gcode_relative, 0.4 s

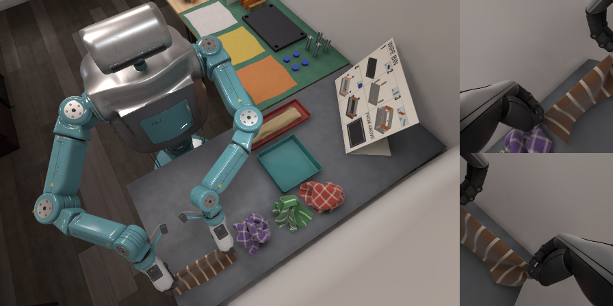R 646 -245 877, 8 0 -100, 100 0 8, 0, tips 16 43 122, 22 57 124, 4 57 124. L 646 -43 877, 8 0 -100, -100 -1 -8, 0, tips 16 -45 122, 21 -56 125, 4 -53 124. Base. Camera 757 -40 1781, -40 19 -90, 51 86 -5

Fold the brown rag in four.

T1 G91 G1 X-10.0 Y3.5 Z26.1 A0.0 B-3.0 C0.0 S0.0
T2 G91 G1 X-11.3 Y4.3 Z26.2 A-0.2 B-3.1 C0.0 S0.0
T2 M100 (index) 0.0 1.2 -0.5
T2 M100 (middle) 0.0 1.7 -0.8
